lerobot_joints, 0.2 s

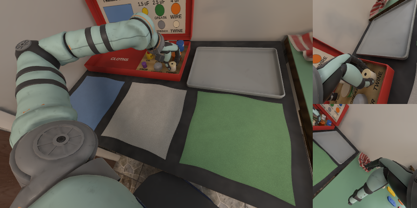R joints 146 93 -86 121 -104 93 -162, 477 -203 272, 0 0 -100, 96 29 0, 81, tips 13 -10 103, 18 89 104, 3 90 105. L joints 71 94 -49 121 91 -65 59, 551 292 45, 0 0 -100, -97 24 0, 22, tips 13 -21 104, 18 -56 106, 3 -56 105. Torso joints 103. Base. Head 38 42. Camera 226 52 384, 33 46 -83, 58 -79 -20
{"right_j1.pos": 145.9, "right_j2.pos": 92.5, "right_j3.pos": -86.2, "right_j4.pos": 120.7, "right_j5.pos": -104.1, "right_j6.pos": 92.6, "right_j7.pos": -162.2, "right_grip.pos": 100, "right_thumb_x.pos": 12.6, "right_thumb_y.pos": -10.3, "right_thumb_z.pos": 103.3, "right_index_x.pos": 17.8, "right_index_y.pos": 89.0, "right_index_z.pos": 104.3, "right_middle_x.pos": 3.4, "right_middle_y.pos": 89.6, "right_middle_z.pos": 105.3, "left_j1.pos": 71.3, "left_j2.pos": 93.9, "left_j3.pos": -49.5, "left_j4.pos": 120.7, "left_j5.pos": 90.9, "left_j6.pos": -65.4, "left_j7.pos": 58.8, "left_grip.pos": 28, "left_thumb_x.pos": 13.4, "left_thumb_y.pos": -20.6, "left_thumb_z.pos": 104.4, "left_index_x.pos": 18.0, "left_index_y.pos": -55.5, "left_index_z.pos": 105.5, "left_middle_x.pos": 3.4, "left_middle_y.pos": -55.6, "left_middle_z.pos": 105.1, "t1.pos": 102.9, "forward.pos": 0.0, "left.pos": 0.0, "turn_left.pos": 0.0, "pan.pos": 37.9, "tilt.pos": 42.1}

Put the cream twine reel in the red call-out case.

{"right_j1.pos": 145.9, "right_j2.pos": 92.5, "right_j3.pos": -86.2, "right_j4.pos": 120.7, "right_j5.pos": -104.1, "right_j6.pos": 92.6, "right_j7.pos": -162.2, "right_grip.pos": 100, "right_thumb_x.pos": 12.6, "right_thumb_y.pos": -10.3, "right_thumb_z.pos": 103.3, "right_index_x.pos": 17.8, "right_index_y.pos": 89.0, "right_index_z.pos": 104.3, "right_middle_x.pos": 3.4, "right_middle_y.pos": 89.6, "right_middle_z.pos": 105.3, "left_j1.pos": 71.3, "left_j2.pos": 93.9, "left_j3.pos": -49.5, "left_j4.pos": 120.7, "left_j5.pos": 90.9, "left_j6.pos": -65.4, "left_j7.pos": 58.8, "left_grip.pos": 30, "left_thumb_x.pos": 13.2, "left_thumb_y.pos": -20.3, "left_thumb_z.pos": 104.1, "left_index_x.pos": 17.7, "left_index_y.pos": -56.6, "left_index_z.pos": 105.5, "left_middle_x.pos": 3.2, "left_middle_y.pos": -56.7, "left_middle_z.pos": 104.9, "t1.pos": 102.9, "forward.pos": 0.0, "left.pos": 0.0, "turn_left.pos": 0.0, "pan.pos": 38.1, "tilt.pos": 41.9}
